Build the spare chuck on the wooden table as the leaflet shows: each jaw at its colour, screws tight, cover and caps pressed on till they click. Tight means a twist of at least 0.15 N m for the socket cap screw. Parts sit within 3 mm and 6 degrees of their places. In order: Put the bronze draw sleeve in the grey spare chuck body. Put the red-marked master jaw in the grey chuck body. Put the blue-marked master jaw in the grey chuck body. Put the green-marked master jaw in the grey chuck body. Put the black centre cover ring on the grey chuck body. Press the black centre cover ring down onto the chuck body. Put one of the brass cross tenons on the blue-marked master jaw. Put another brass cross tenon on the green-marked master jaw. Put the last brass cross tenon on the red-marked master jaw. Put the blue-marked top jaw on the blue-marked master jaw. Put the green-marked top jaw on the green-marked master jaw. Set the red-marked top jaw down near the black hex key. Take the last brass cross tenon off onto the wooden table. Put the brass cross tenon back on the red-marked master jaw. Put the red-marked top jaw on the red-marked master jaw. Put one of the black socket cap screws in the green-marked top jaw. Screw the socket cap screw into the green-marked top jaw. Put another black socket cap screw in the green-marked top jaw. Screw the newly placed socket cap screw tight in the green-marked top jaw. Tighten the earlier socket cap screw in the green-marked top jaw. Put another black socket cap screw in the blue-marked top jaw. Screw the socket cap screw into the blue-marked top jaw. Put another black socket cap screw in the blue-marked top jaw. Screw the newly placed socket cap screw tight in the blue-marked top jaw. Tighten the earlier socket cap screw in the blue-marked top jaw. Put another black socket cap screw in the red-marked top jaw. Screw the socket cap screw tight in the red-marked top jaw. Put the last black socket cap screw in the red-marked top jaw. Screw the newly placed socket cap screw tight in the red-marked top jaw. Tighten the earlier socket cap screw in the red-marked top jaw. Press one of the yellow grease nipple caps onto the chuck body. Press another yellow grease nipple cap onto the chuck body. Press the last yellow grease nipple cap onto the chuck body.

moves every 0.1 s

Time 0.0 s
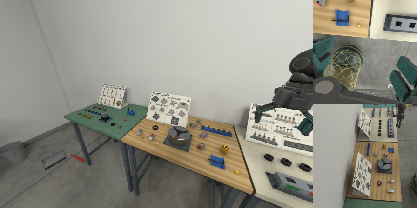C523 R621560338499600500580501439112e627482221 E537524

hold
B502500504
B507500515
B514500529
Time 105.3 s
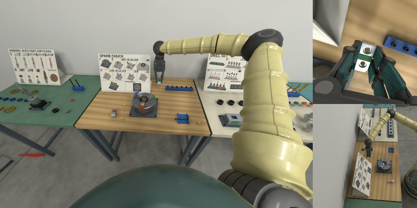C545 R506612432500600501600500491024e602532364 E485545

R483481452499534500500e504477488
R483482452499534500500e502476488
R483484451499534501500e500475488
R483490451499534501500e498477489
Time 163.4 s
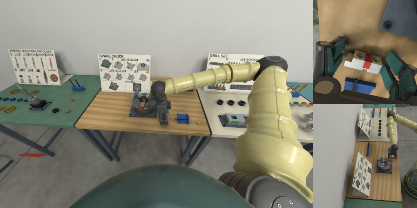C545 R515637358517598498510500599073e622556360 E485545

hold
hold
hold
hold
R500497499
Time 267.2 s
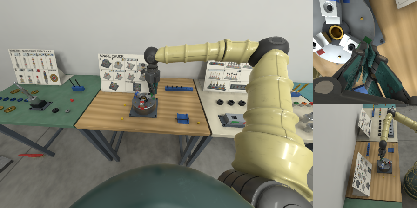C545 R496610394500600500580500560003e610538362 E485545

R500500500500553500500
R500500500500552500500e499490497
R500500500500493500510
R500500500500471500505
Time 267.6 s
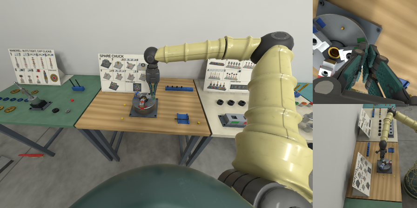C545 R496610394500600500599500516007e610535361 E485545

hold
hold
hold
R499501499500482499500e500507503
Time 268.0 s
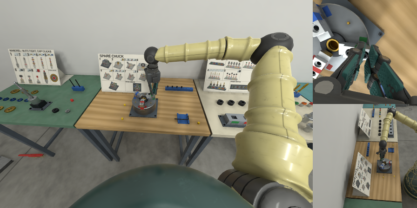C545 R496610394500600500595500531011e610536361 E485545

R499501499500463499500
R499501500500457500500e500510503
R500501500500461500489
R500501500500489500500
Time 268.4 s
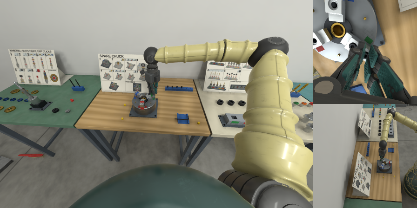C545 R496610393500600500563500578007e610539363 E485545

R500501500500520500500e499498500
R500501500501535500500
R500501500501538500500e498495499
R500501500500539500500
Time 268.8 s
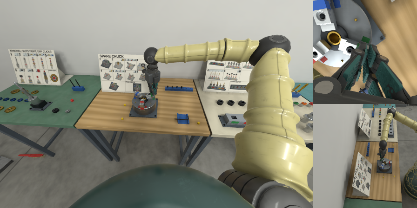C545 R496611394500600501589500546004e610538362 E485545

R500500500500537500500
R499500500500537500500e498492498
R499500500500535500500
R500500500500523500500
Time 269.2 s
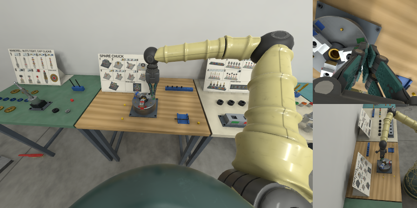C545 R496610394500600500600500495004e609534361 E485545

hold
hold
hold
R499500500500480500510e501506502
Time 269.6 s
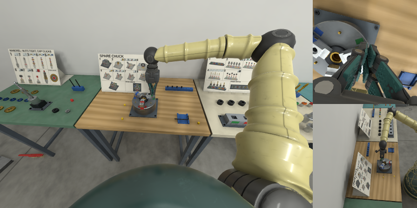C545 R496610393500600500599500487004e609533361 E485545

R499499500500462500508e502511503
R500500500500471500500
R500500500
R500497500
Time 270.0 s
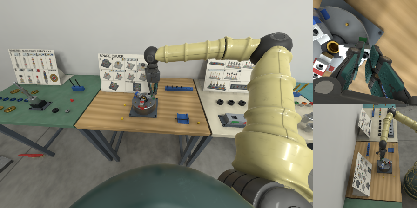C545 R496610394500600500597500525014e610536362 E485545

R503493502
R511490508501502500500
R520490515501503500506e514501493
R530495522500505500500e519507492
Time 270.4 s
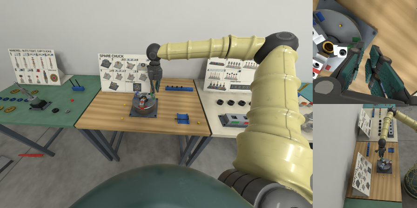C545 R501607397500600501597500523014e614535360 E485545

R537503527500506500510e523510490
R540509529500506500500e523512490
R540512529500506499504e521512491
R539514530500506499500e518512492
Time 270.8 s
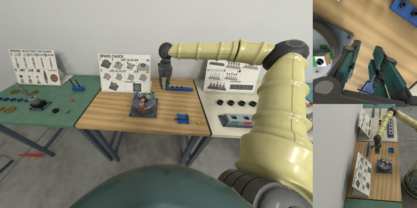C545 R518610409500600500599500514029e623541355 E485545

R539514530501506500500e518512491
R540514529501506500500e516512492
R540514529500506499503e514511493
R539514530500506499500e512511494
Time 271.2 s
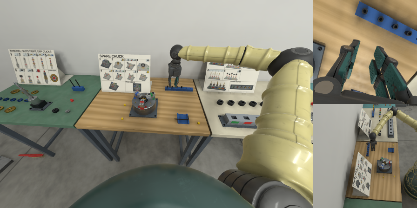C545 R535616423500600499600500504032e630546352 E485545

R539514529501506500500e511510494
R538513527501506500500e510510495
R534512525501505499500e506507497
R524509519501504499500e503505499
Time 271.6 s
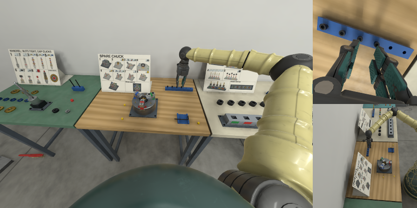C545 R552623435500600500600500496032e634550350 E485545

R515505512e502503499
R507501505501501500500e502502499
hold
hold
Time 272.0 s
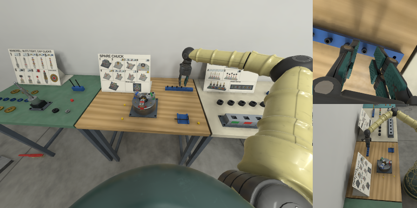C545 R556624438500600500600500493032e635551350 E485545

R499499499500500499500
R499499499
R499500499500500500494
R499503499
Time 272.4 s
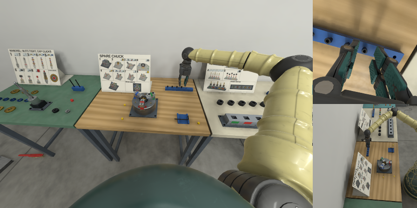C545 R556624438500600500600500493028e635551350 E485545

R499507499500500500492
R499511499
R499513499
R499511500
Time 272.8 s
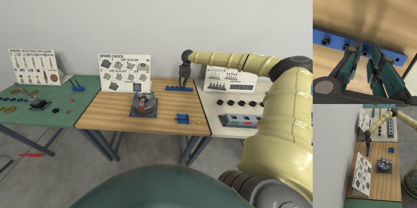C545 R556629438500600500600500493020e635552350 E485545

R499507500
hold
hold
R500499499500500500479
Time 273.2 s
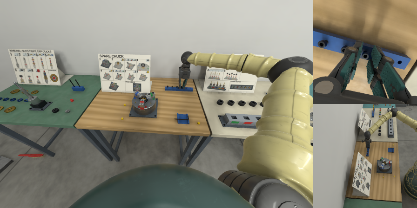C545 R556631438500600500600500493020e635553350 E485545

hold
hold
R499499500
hold
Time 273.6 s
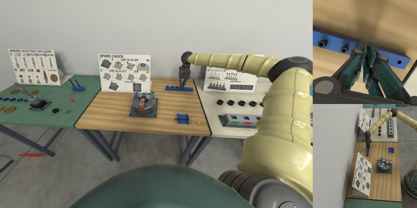C545 R556631438500600500600500493005e635553350 E485545

hold
hold
R500495499
R499490499
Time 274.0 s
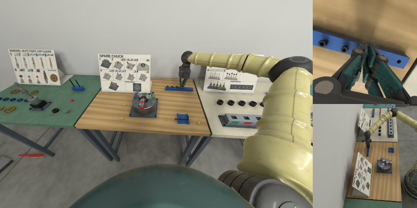C545 R556629438500600500600500493004e635552350 E485545

R499482499e501496498
R497476499e501496498
R489474494500499500500
R479475489500497500500
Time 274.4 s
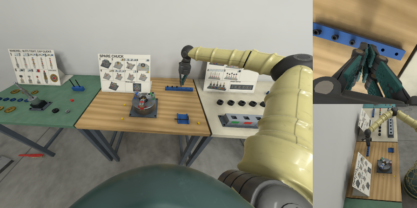C545 R553620436500600500600500495003e635550349 E485545

R467477483500496500500
R458480477499495500500e487488507
R454482475500494499500e484489509
R454484475500494500500e482489510
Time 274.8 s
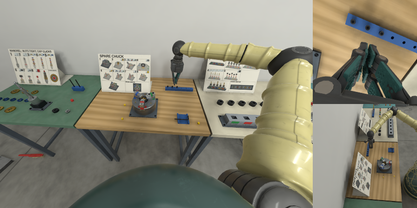C545 R535611426501600501600499503003e629544352 E485545

R453484474499495500500e480487510
R454484474499495500500e479487510
R454484475500494501500e478487510
R453484475500494501500e476488511
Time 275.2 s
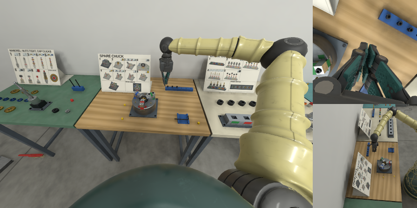C545 R515604416501600501599499511003e620538357 E485545

R453485474499495500500e473486511
R453487474499495500500e471486511
R453490475500494501500e470488511
R452494474500494501500e468490512
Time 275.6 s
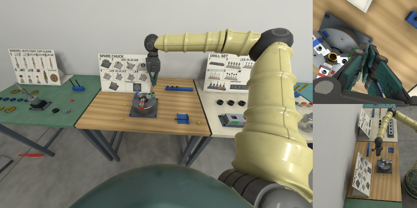C545 R494599404501600500598499520003e607532362 E485545

R452498474500495500500e466492512
R453501474499495500500e464493512
R458504476499495500500e468496510
R467506481500496501500e474498508
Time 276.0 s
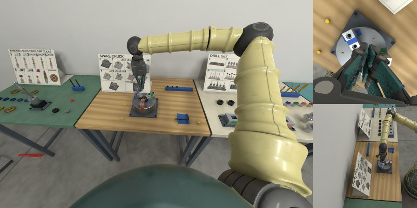C545 R475600394501600500596499527003e592529367 E485545

R480507489e485501505
R491506495500499501500
hold
hold
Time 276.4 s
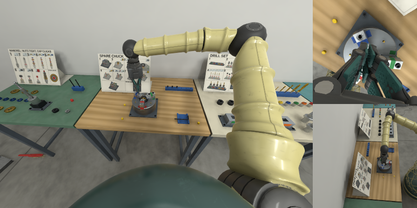C545 R471602391500600500596500528003e587529368 E485545

hold
R499500500
hold
hold
R500501500
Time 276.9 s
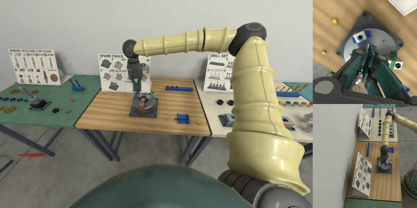C545 R471602392500600500596500528003e587529368 E485545

R500503500
R500505500
R500505500500500501500
R500505500
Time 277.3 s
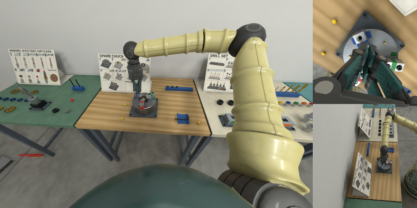C545 R471604392499600500596501528003e588530368 E485545

R500504500
R500504500
R500504499
R500505499
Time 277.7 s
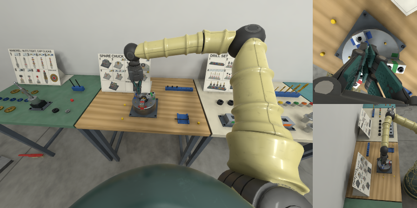C545 R472606392499600500596501528003e588531368 E485545

R499505500
R499504500
R499504499e499505502
R499504499
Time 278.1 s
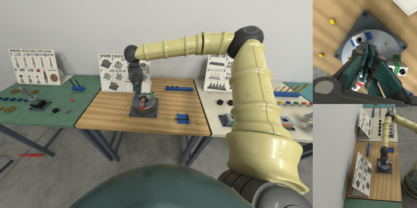C545 R471608392500600500596500528003e587532369 E485545

R499504499
R499504500
R500504500
R500504500
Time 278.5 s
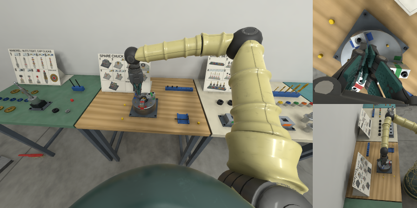C545 R471610392499600500596501528003e587533369 E485545

R500503499
hold
R500500500
hold
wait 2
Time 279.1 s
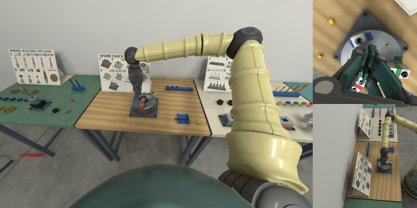C545 R471610392499600500596501528003e587533369 E485545

hold
hold
R499500499500503500500
R499500499500518499500
R500500499500533499500e496490497
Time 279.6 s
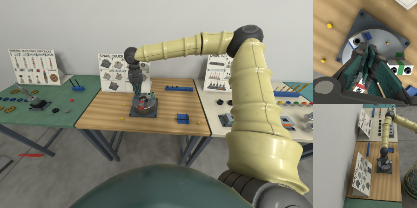C545 R471610392500600500600500510003e586531369 E485545

R500500499500540500500
R500500499500541500500e496489497
R500500499500542500500
R499500499500535500510e497491497
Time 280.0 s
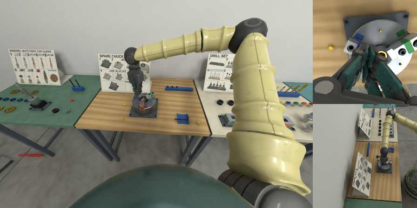C545 R471610392500600500590500457003e585526367 E485545

R499500499500502500505
R500501499499467500500e503511504
R500501501500451500500e503517506
R500501501500448500500e504516505
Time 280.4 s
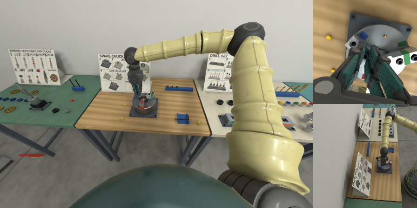C545 R471610392500600500600500495011e586529368 E485545

R500500499500447499500e503515505
R499499499500448500500
R499500500500448500500e503513504
R499500500500448500500e503514504
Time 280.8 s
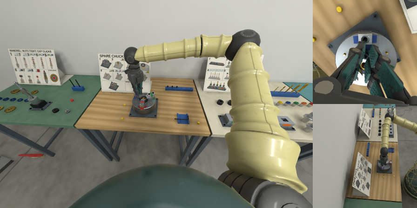C545 R471610392500600500574500568011e587535370 E485545

R500500500500448499500e502514504
R500499500500448500500
R500500500500448500500e502511503
R500500500500448500500e502512503
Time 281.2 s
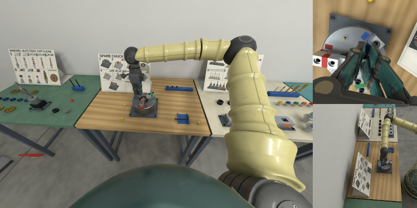C545 R471610392500600500503500600011e588540372 E485545

R500501500500468500489
R500500499500509500500e499499500
R499499499500540500500
R499499499500551500500e497488497
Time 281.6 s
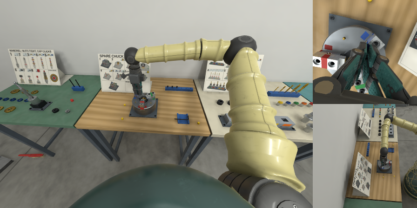C545 R471610392500600500514500599006e588540371 E485545

R499499499500552500500e498490497
R500499499500552500500e498489497
R500499499500553500500e497488497
R500499499500553500500
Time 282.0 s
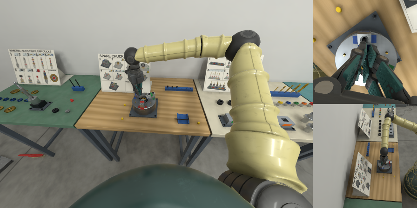C545 R471610392500600500581500559005e587535370 E485545

R500499500500552500500e496486496
R500499500500551500500e496487496
R500499500500552500500e496487496
R499499499500552500500
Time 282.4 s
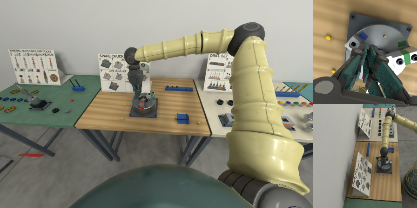C545 R471610392500600500597500475005e586529368 E485545

R499499499500549500510e495485495
R499499499500517500505
R500499499500475500500e502509503
R500499500500453500500e504515505
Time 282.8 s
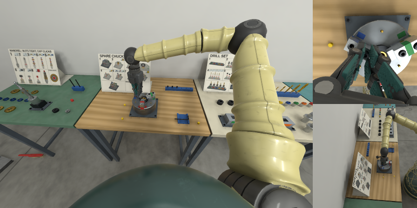C545 R471610391500600500596500472011e585527368 E485545

R500500501500448500500e504516505
R500500500500448499500e503515505
R499500499500448499500e503515505
R500500500500448500500
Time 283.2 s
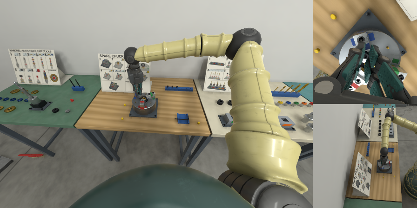C545 R471610391500600500588500548011e587534370 E485545

R500500500500448500500e503513504
R500501500500448499500
R499500500500448500500e501514504
R499500499500448500500
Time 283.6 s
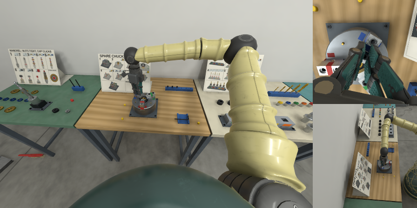C545 R471610392500600500527500596011e588539371 E485545

R501500500500448500500e502512503
R500500500500461500489
R499500500500500500500e500500500
R499500499500536500500e498492498
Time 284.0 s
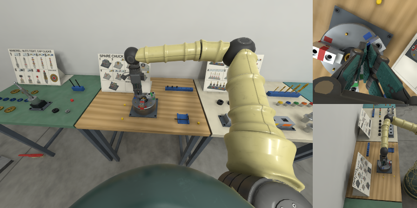C545 R471610392500600500501500600006e588542372 E485545

R499500499500550500500e499489497
R500500499500552500500e498489497
R500500499500553500500e497489497
R500500499500553500500e497488497
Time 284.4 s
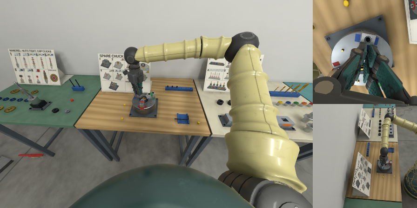C545 R471610392500600500572500569006e588537371 E485545

R499500499500552500500e496488497
R499500499500552500500
R500500499500552500500e496487496
R500500499500552500500
